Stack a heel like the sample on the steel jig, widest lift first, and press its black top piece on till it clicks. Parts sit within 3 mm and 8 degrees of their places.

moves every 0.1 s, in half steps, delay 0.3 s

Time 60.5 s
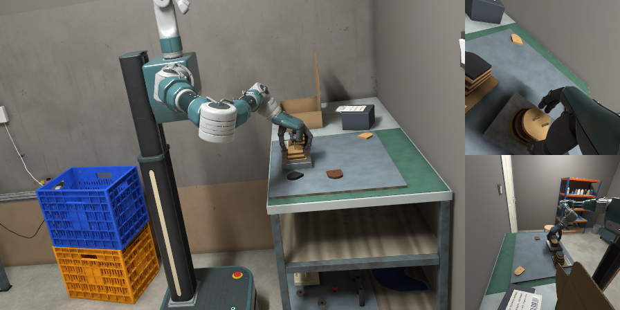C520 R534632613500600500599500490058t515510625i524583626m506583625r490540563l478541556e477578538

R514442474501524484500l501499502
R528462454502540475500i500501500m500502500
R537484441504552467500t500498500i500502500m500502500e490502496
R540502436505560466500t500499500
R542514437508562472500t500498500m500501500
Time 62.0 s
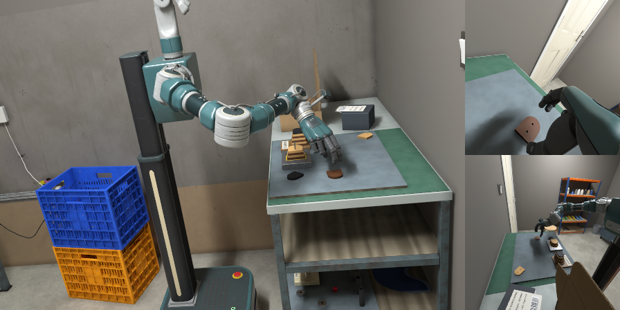C520 R558634579518598494520491403063t515507625i524586626m506586625r490540566l479540560e487586546

R499504501500506506500
hold
R499498501
hold
hold
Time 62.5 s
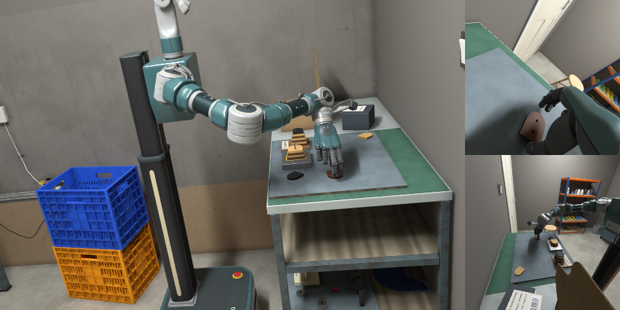C520 R559641577499600499497499400063t515507625i524586626m506586625r490540566l479540560e494586553

R499508501
R499516501503500500500e501494499
R499516501e500492497
R499510501e501492499
hold
hold
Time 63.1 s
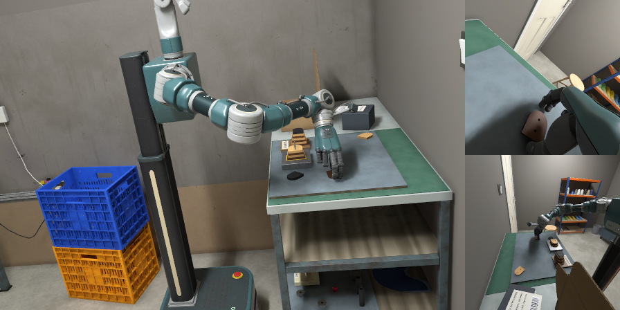C520 R559643577499600500497500400063t515507625i524586626m506586625r490540566l479540560e494586553

hold
R499502501
hold
R499504501
Rt500501500i500498500m500497500
R497502503t500507500i500492500m500492500
Rt500511500i500489500m500489500
Ri500494500
Rt500509500i500495500
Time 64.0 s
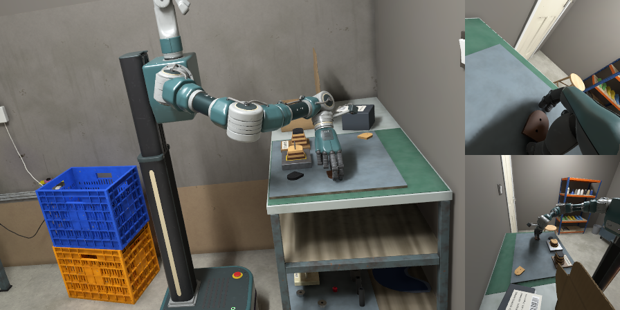C520 R559644577499600500497500400063t515507625i524585626m506586625r490540566l479540560e495585552

Rt500501500i499499500m500500499
Rt500505499i499496499m500498499r500500498l500500498
Rt500507499m500497499r500500497
Rt501509499i500494499m500495500l501500497
Rr500500497
Rr500500497l501500498
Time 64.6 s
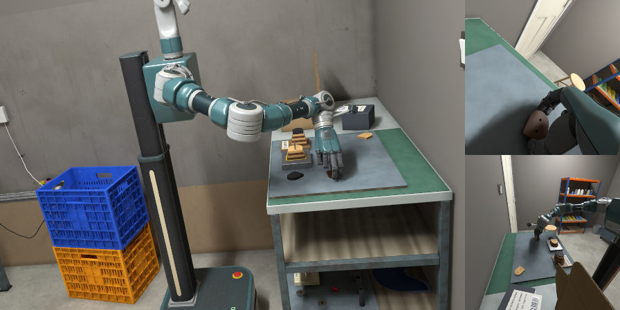C520 R559644577500600501497501400050t515512625i524577625m506577625r490540565l479540559e494585552

R499498501499498501500m500496499l500500498
R499490501499496499500i499496500r500500497l500500498
R497480503497492494500t500508499l500500498
R490468507493476485500r500501498l500501498
R486460512490458476500
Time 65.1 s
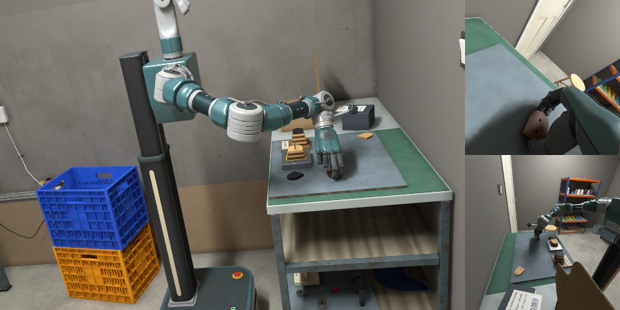C520 R559644577499600500498500400048t515512625i524576625m506576625r491540561l479540555e495585552

R483458517485446472500
R481462523481438471500r499501499l500501499
R479466527478434476500e447476460
R478468529479434485500e449472464
R476470530480436495500
